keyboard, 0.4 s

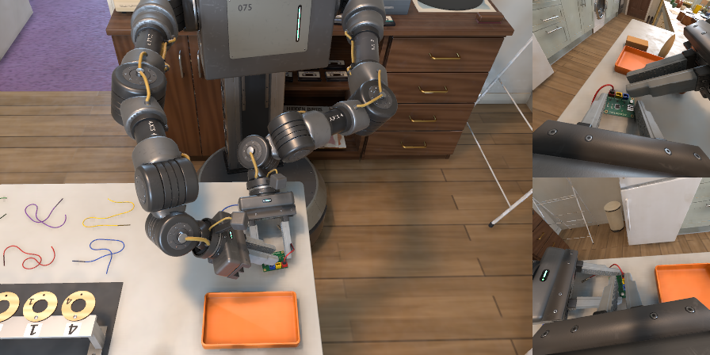R 18 723 472, 78 60 17, 22 0 -98, 13. L 27 758 494, 15 52 -84, -98 0 -17, 49. Camera 773, 1 73 68, 100 -2 0

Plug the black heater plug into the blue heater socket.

R> d9 f10 e1 l2 L> x10
